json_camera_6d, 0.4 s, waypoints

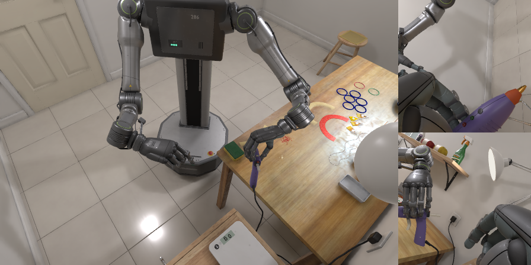R -67 112 903, 52 61 60, 80 -11 -58, 54, tips 19 6 148, 18 104 149, 8 52 88, -12 48 78, -25 47 71. L 240 102 1005, -17 91 38, 98 20 -5, 25, tips 19 -34 148, 26 -77 149, 5 -77 149, -15 -76 145, -34 -72 130. Camera 1052, 0 -61 -79
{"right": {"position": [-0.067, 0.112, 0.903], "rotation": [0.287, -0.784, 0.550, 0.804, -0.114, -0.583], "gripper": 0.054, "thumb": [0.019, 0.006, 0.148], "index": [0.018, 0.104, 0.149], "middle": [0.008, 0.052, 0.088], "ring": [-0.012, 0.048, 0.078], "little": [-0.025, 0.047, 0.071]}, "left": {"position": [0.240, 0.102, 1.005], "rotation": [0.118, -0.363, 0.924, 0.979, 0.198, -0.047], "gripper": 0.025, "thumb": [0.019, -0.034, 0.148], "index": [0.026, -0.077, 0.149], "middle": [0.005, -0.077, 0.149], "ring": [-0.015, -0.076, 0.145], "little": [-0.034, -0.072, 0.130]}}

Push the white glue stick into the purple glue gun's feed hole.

{"right": {"position": [-0.115, 0.088, 0.908], "rotation": [0.284, -0.786, 0.549, 0.806, -0.114, -0.581], "gripper": 0.057, "thumb": [0.019, 0.004, 0.148], "index": [0.018, 0.106, 0.149], "middle": [0.007, 0.052, 0.088], "ring": [-0.012, 0.048, 0.078], "little": [-0.025, 0.047, 0.071]}, "left": {"position": [0.350, 0.108, 1.013], "rotation": [-0.052, -0.382, 0.923, 0.996, 0.043, 0.074], "gripper": 0.011, "thumb": [0.018, -0.071, 0.133], "index": [0.024, -0.055, 0.141], "middle": [0.005, -0.065, 0.145], "ring": [-0.014, -0.072, 0.143], "little": [-0.033, -0.072, 0.130]}}
